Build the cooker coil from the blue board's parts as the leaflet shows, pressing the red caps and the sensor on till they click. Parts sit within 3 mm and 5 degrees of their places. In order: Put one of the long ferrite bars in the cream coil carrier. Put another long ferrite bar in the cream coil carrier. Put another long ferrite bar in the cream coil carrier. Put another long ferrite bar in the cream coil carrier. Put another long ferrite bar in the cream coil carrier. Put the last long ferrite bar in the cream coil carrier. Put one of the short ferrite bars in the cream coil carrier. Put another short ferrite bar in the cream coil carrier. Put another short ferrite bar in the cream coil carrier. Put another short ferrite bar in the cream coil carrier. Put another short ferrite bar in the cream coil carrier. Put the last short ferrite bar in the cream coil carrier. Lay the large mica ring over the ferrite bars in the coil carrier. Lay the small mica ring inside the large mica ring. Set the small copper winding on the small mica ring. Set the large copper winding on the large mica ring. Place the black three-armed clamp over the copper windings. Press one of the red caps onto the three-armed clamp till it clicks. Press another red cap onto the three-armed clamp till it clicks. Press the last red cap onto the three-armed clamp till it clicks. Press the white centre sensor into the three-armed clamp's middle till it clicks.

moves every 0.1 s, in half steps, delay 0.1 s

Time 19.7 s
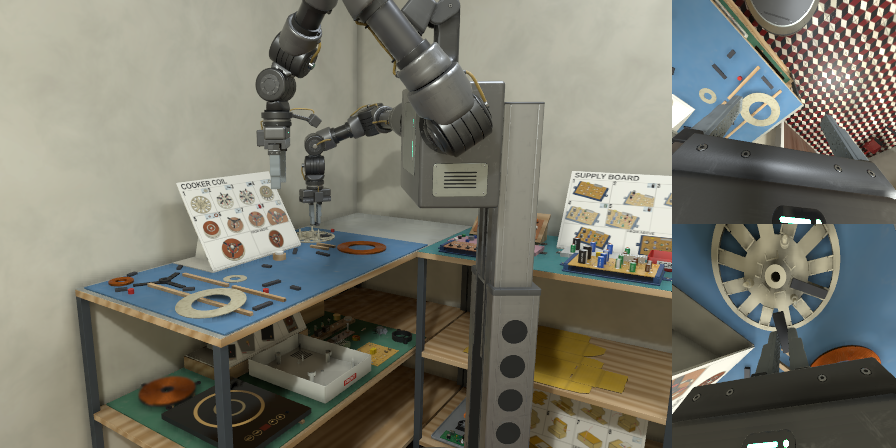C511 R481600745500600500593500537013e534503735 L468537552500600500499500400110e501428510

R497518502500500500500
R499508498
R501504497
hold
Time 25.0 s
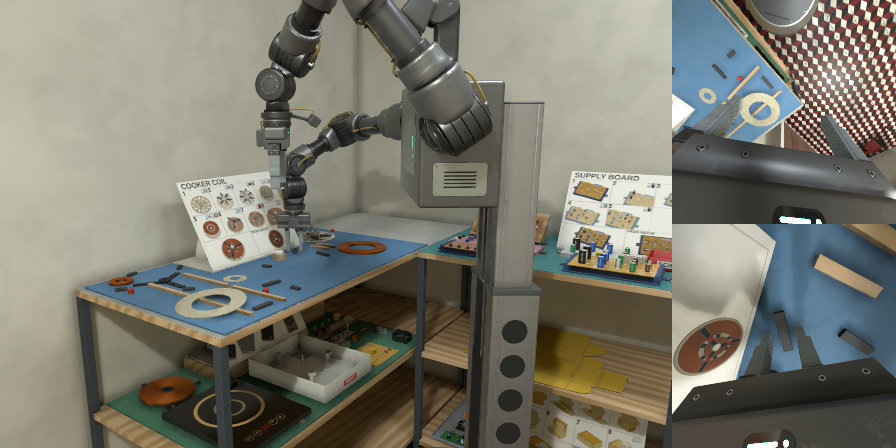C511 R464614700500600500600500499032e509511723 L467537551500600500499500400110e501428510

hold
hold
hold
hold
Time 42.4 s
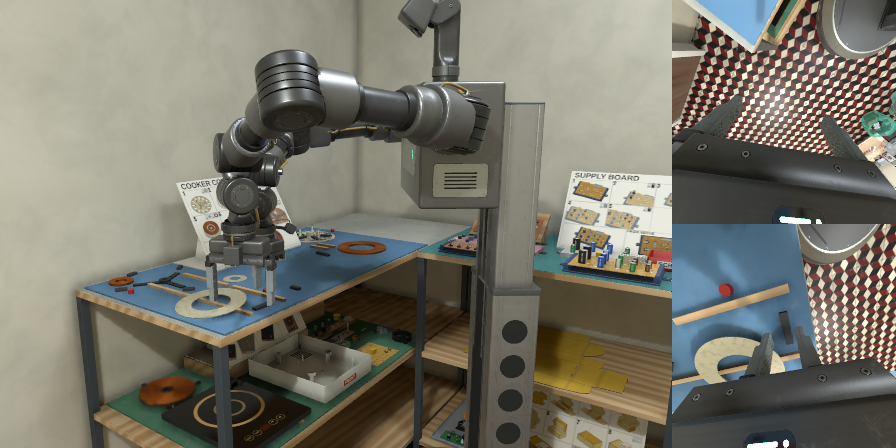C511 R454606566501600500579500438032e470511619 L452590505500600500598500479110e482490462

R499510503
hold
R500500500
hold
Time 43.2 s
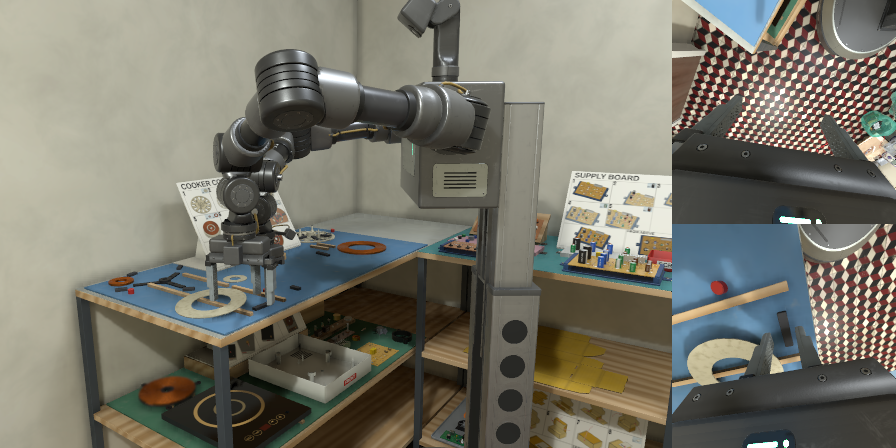C511 R454610566500600500579500438032e471514618 L452590505500600500598500479110e482490462

R501524497
R502520499
R500514500
R500508500
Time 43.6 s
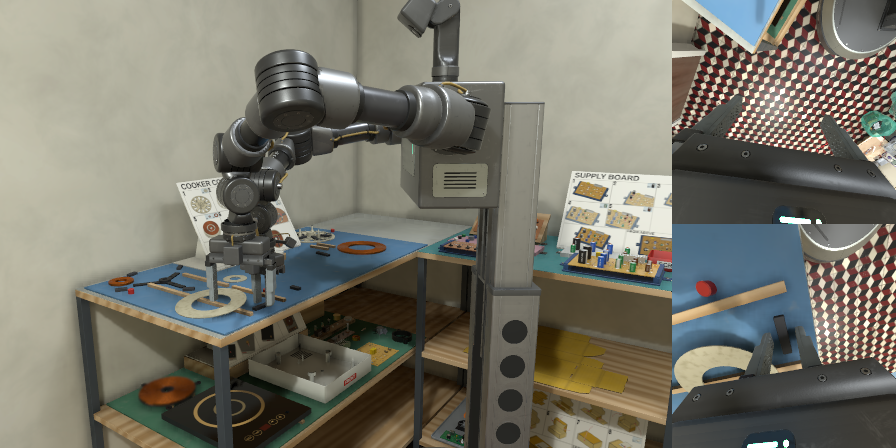C511 R454614565500600500579500438032e472517617 L452590505500600500598500479110e482490462

R501506502500500500476
hold
hold
hold
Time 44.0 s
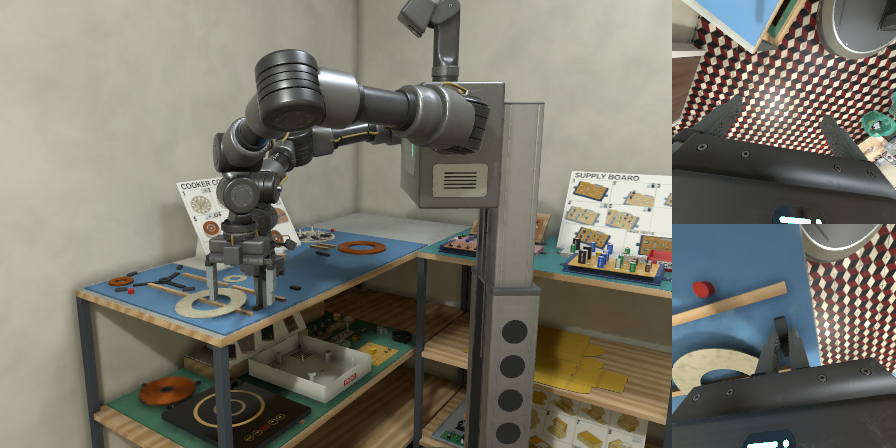C511 R454615565500600500579500438013e472518617 L452590505500600500598500479110e482490462

R500496500
R500478500
R501456506
R504438537
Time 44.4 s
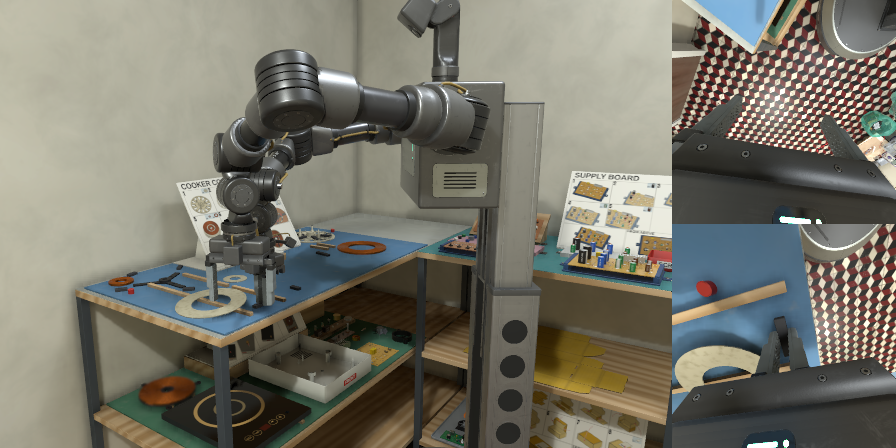C511 R454610566500600500579500438013e471515618 L452590505500600500598500479110e482490462

R509434570e476446580
R514454607e477456611
R518480627e484476628
R521496637e494492636
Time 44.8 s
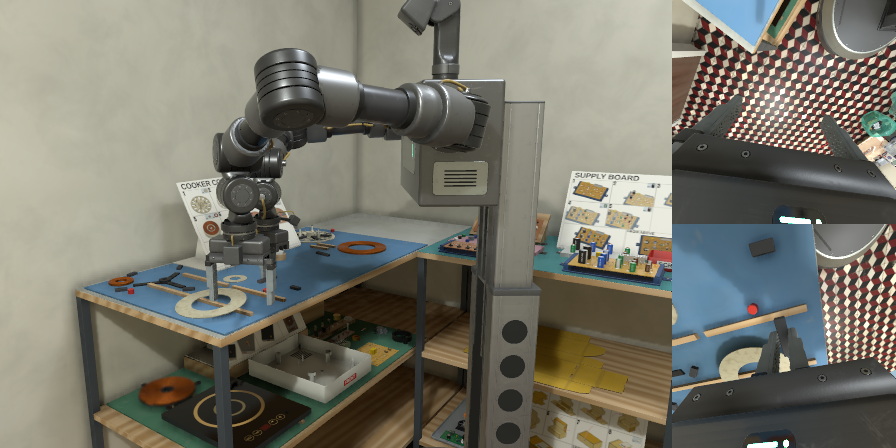C511 R457601585500600500579500438013e467507639 L452590505500600500598500479110e482489462

R520498635e502494632
R518496634e512492628
R520498635e521490628
R520496635e532490627
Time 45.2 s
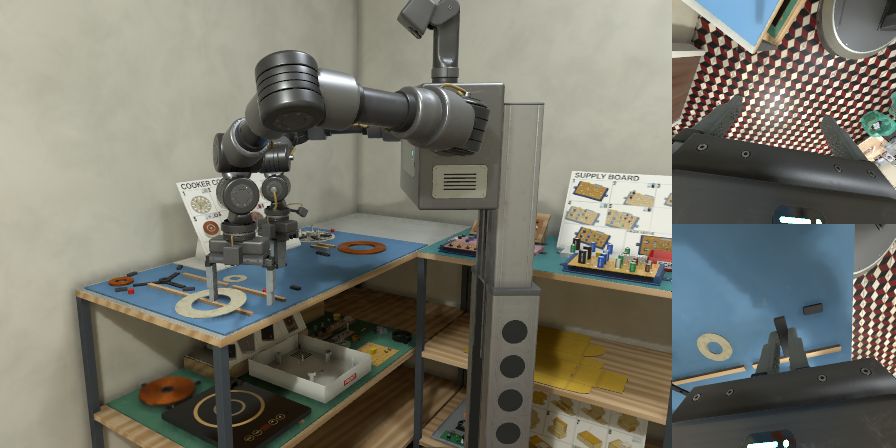C511 R460600609500600500579500438013e468506660 L452590505500600500598500479110e482490462

R520498638e541490626
R520496638e550488626
R520498635e559490623
R520496635e571492619
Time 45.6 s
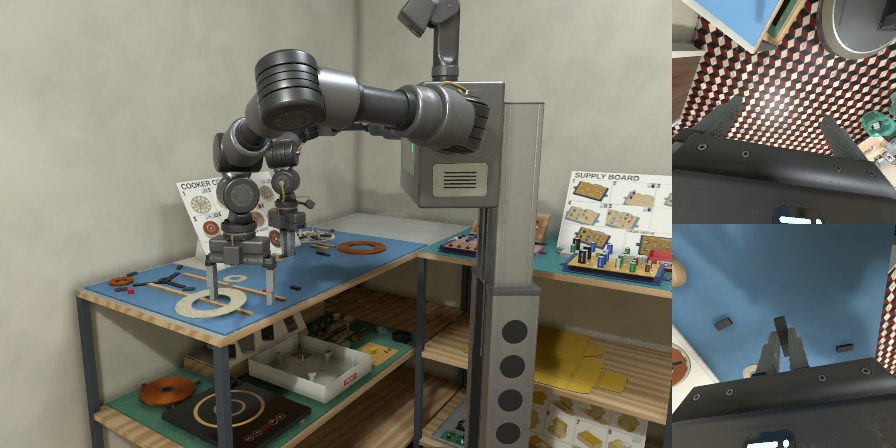C511 R465600641500600500579500438013e480503693 L452590505500600500598500479110e482490462

R519496633e577490610
R520498635e584492602
R519498633e588492593
R519498633e593496585
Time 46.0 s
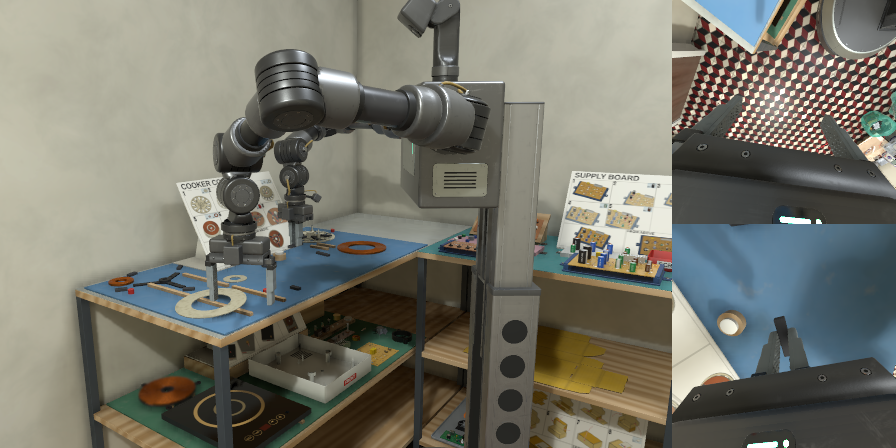C511 R469599665500600500579500438013e492502709 L452590505500600500598500479110e482490462

R518496634e595498575
R518496634e594498567
R520496635e590498555
R520498635e582498544
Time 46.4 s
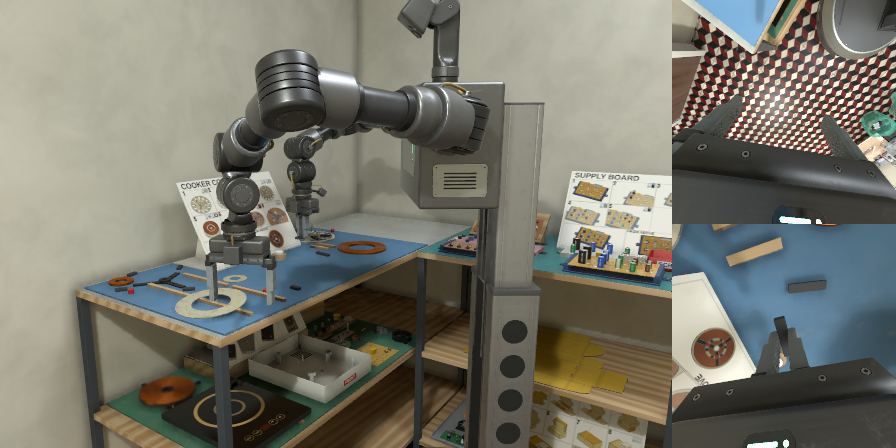C511 R473599693500600499579499438013e512501725 L452590505500600500598500479110e482490462

R519496633
R518496634
R518498634
R518496634
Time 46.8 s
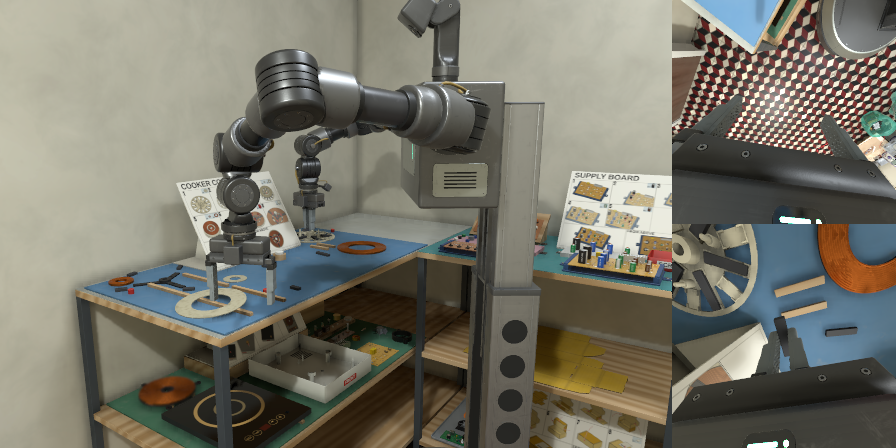C511 R477598724500600499579499438013e530502734 L452590505500600500598500479110e482490462

R519496633
R519496633e514498501
R519498633
R515500629
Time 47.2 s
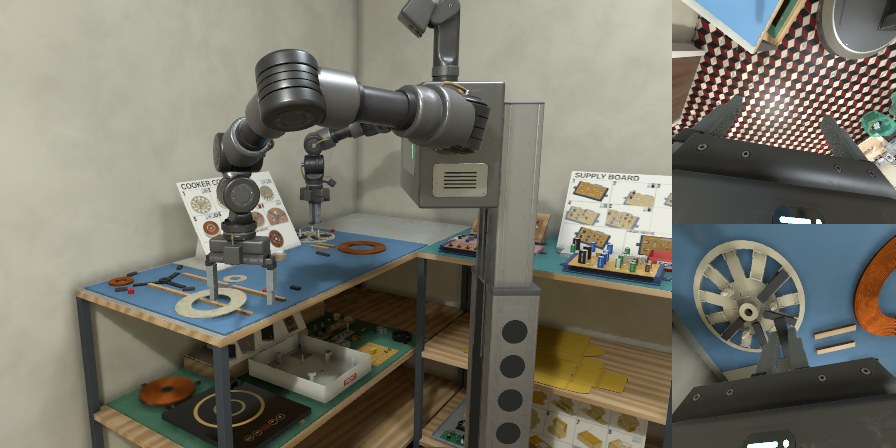C511 R481598752500600499579499438013e534502735 L452590505500600500598500479110e482490462

R513506614
R508520580
R504530544e473532485
R500528516
